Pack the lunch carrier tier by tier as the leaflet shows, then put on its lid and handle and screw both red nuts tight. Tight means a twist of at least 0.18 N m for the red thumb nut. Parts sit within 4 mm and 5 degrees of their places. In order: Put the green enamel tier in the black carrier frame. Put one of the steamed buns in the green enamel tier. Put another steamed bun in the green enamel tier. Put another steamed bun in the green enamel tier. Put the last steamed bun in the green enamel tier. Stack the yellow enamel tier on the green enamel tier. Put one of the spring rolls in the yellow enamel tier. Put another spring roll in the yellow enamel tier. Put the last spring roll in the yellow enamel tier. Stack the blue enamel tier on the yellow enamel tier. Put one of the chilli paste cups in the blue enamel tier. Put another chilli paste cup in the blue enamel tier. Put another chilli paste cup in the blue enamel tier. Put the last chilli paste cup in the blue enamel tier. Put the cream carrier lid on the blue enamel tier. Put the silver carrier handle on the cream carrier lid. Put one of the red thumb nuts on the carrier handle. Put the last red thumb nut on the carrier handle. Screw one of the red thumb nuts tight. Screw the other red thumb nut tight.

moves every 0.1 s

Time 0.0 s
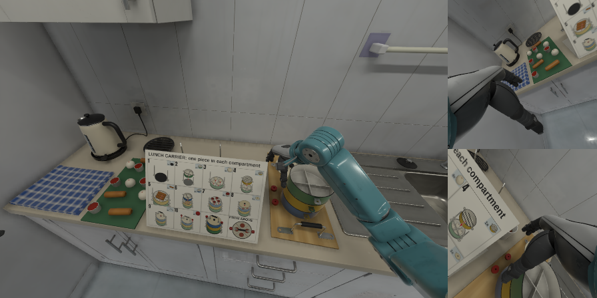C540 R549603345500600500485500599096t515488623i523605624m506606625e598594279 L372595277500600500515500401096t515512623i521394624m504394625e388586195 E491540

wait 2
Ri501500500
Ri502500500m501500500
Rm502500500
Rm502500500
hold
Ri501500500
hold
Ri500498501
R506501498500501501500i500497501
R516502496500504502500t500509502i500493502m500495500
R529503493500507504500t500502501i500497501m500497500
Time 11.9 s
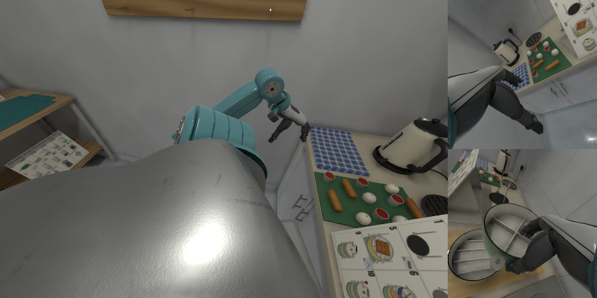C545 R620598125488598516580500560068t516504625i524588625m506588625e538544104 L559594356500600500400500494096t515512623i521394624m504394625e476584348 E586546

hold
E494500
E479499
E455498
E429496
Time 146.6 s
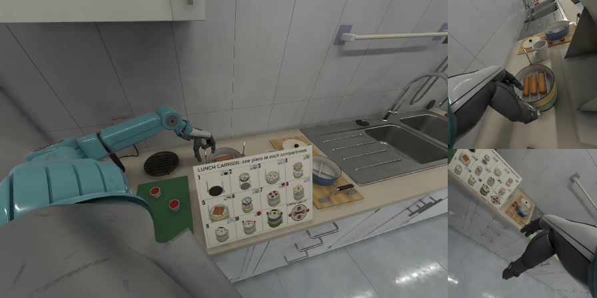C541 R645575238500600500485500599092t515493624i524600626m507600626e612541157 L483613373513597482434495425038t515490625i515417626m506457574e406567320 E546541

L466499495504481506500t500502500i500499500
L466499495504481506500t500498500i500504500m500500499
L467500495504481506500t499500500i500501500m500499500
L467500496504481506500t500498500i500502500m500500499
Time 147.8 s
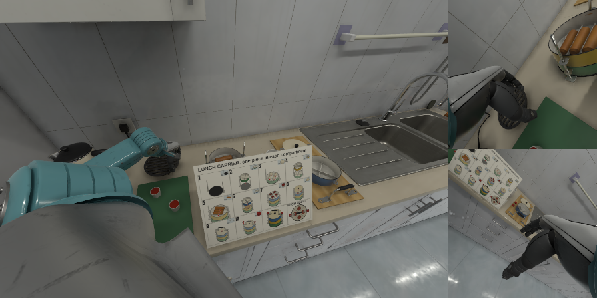C541 R645575238500600500485500599092t515493624i524600626m507600626e612541157 L452622370500600500489500401036t515489625i515418626m506456575e399581293 E546541

hold
hold
R500498500 L500499500
R500493500e500500501 L500493500e504502497
R500484500e499496503 L500485500501500500500e509501494
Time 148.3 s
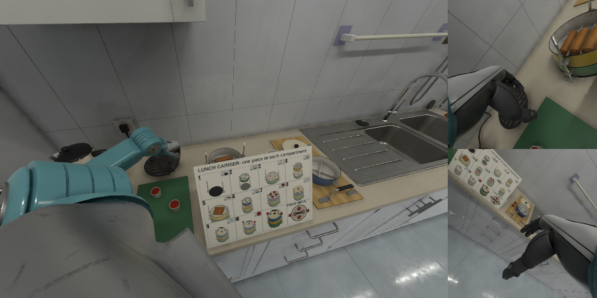C541 R645574238500600500485500599092t515493624i524600626m507600626e613543157 L452621370500600500489500401036t515489625i515418626m506456575e400582293 E546541

R499477499e499491504 L500477500e510497494
R499472499e499489505 L499473500e510493497
R500473500e500488506 L500472500e508490499
R501477501e499486505 L500476500e507488499
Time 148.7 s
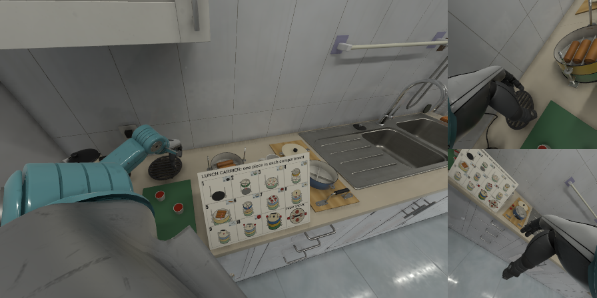C541 R646573239500600500485500599092t515493624i524600626m507600626e614548161 L454620372500600501489501401036t515489625i515418626m506456575e405590293 E546541

R500479500e499486504 L500479500e506487499
R500479500e499487504 L500480500e506487499
R500480500e499488505 L500480500e507488499
R500481501e499489506 L500480500e508489499
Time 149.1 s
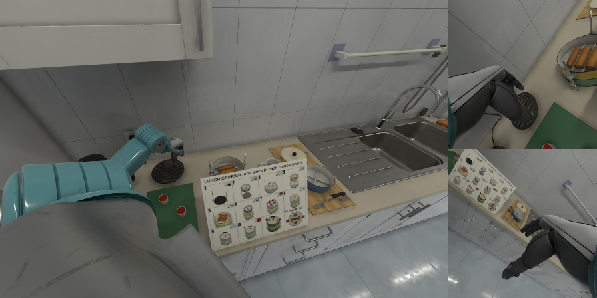C541 R648573241500600500485500599092t515493624i524600626m507600626e615551164 L455620373500600500489500401036t515489625i515418626m506456575e409593293 E546541

R500485501e498490505 L501484500e509490497
R501492501e498495504 L500492500e510494496
Re499500503 Le507499498
L500500500
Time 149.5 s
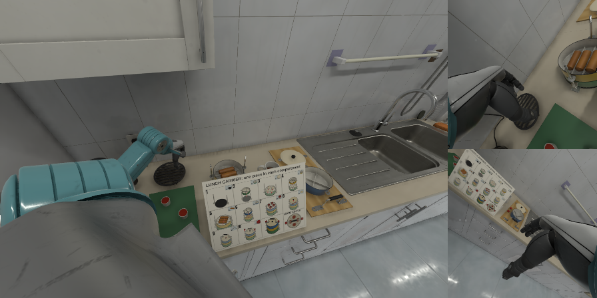C541 R649576241500600500485500599092t515493624i524600626m507600626e615554167 L456623374500600500489500401036t515489625i515418626m506456575e413596292 E546541

hold
hold
hold
L508502501499504499500t500505500i500495500
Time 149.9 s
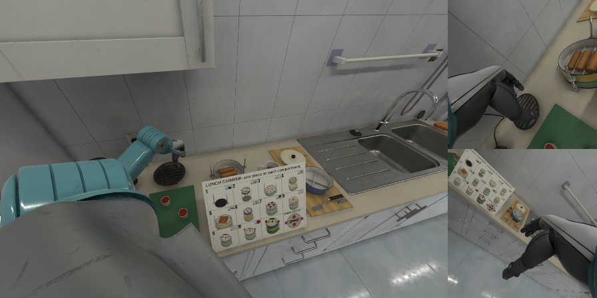C541 R649575241500600500485500599092t515493624i524600626m507600626e615554167 L456622374500600500489500401036t515489625i515418626m506456575e413596292 E546541

L516505502497509497500t500510500i500490500
L524507503496514496500t500515500i500485500
L529509503496517495500t500515499i500485499
L531510504496518494500
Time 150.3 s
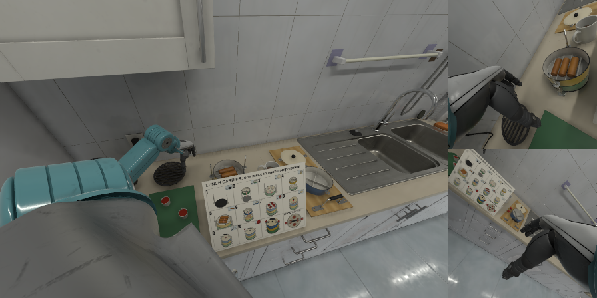C541 R649575241500600500485500599092t515493624i524600626m507600626e615554167 L466626375505600494468496405061t515505624i515400625m506456575e414595297 E546541

L531510504496518494500
L531509505496518494500t500502500
L531510504496518494500
L532510504496518494500
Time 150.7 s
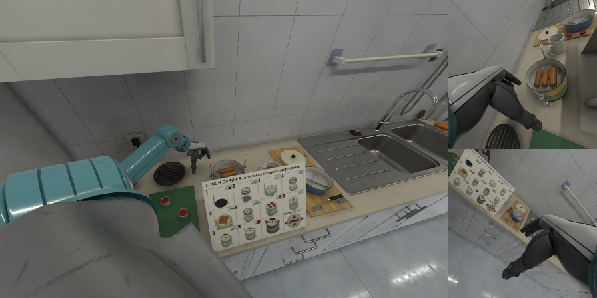C541 R649575241500600500485500599092t515493624i524600626m507600626e615554167 L480630376511598486445494417066t515508624i515398625m506456575e417594306 E546541

L532510504496518494500
L532510505496518494500
L531510505496518494500
L531510504496518494500
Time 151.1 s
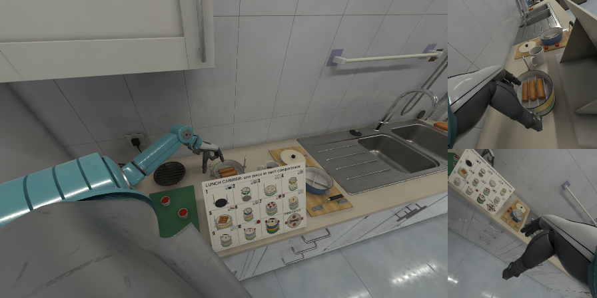C541 R649575241500600500485500599092t515493624i524600626m507600626e615554167 L493634377513596476424495435066t515508624i515398625m506456575e425593315 E546541

L532510504496518494500
L532511505496518494500
L531513505496518495500
L529520504496517495500
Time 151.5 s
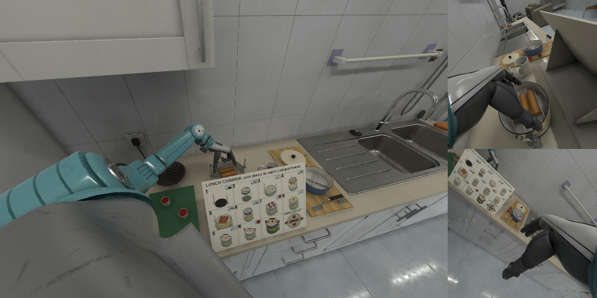C541 R649575241500600500485500599092t515493624i524600626m507600626e615554167 L506639379513593467410497457066t515508624i515398625m506456575e438593325 E546541

L525526503497514496500
L517527501499509497500
L507523501500504499500
L501514500
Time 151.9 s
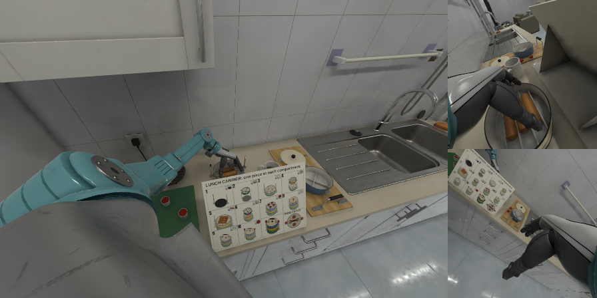C541 R648575241500600500485500599092t515493624i524600626m507600626e615554167 L512649379513592463405500468066t515508624i515398625m506456575e452593329 E546541

hold
L500501500
L500501500500500500500
hold
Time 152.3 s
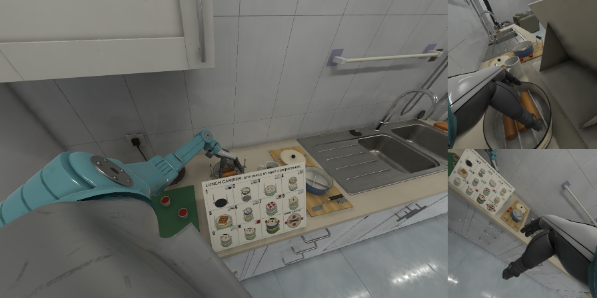C541 R649575241500600500485500599092t515493624i524600626m507600626e615554167 L512650379512592463405500468066t515508624i515398625m506456575e453593329 E546541

hold
L500507500
L500514500
L501518500
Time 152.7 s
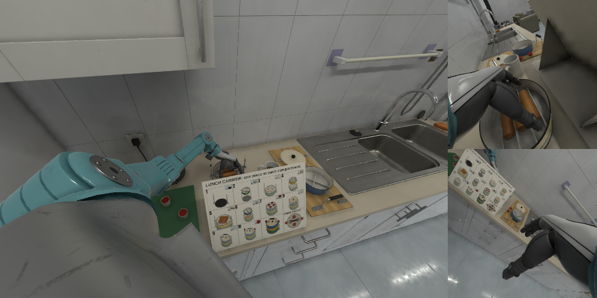C541 R649575241500600500485500599092t515493624i524600626m507600626e615554167 L512654379513592463405500468065t515508624i515398625m506456575e454593329 E546541

L501518501
L500517500
L500515500
L500509500
